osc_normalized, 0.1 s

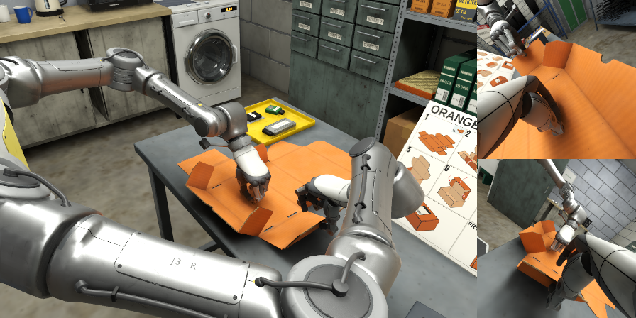R 626 -215 85, -3 29 -96, -8 95 29, 26, tips 14 19 122, 18 74 123, 7 47 80, -11 43 71. L 602 -8 1, 0 0 -100, -8 100 0, 0, tips 19 -42 118, 21 -51 119, 8 -48 68, -12 -46 60. Base. Camera 155 -675 667, 44 71 -55, 84 -54 -3

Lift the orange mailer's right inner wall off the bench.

[0.002, -0.004, 0.005, -0.052, -0.007, 0.000, 0.56, 0.000, 0.000, 0.000, 0.003, -0.009, 0.000, 0.000, 0.000, 0.000, 0.000, 0.000, 0.000, 0.000, 0.000, 0.000, 0.000, 0.000, 0.000, 1.00, 0.000, 0.000, 0.000, 0.000, 0.000, 0.000, 0.000, 0.000, 0.000, 0.000, 0.000, 0.000, 0.000, 0.000, 0.000]
